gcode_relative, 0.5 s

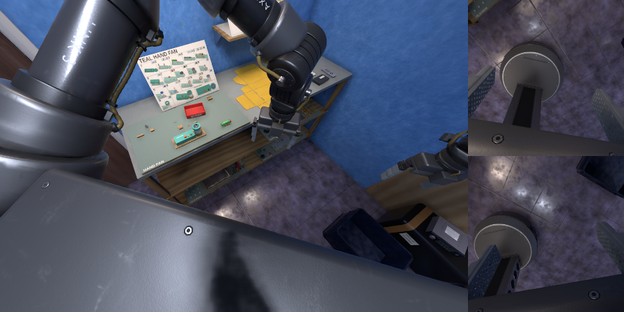R 454 -471 243, 0 0 -100, 0 -100 0, 110. L 457 -20 293, 0 0 -100, 0 -100 0, 110. Base. Head 15 59. Camera 116 18 723, 50 14 -86, 27 -96 0

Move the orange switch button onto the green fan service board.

T1 G91 G1 X0.6 Y1.0 Z0.3
T2 G91 G1 X-0.5 Y0.6 Z0.0
M100 (base) 58.3 2.7 5.5
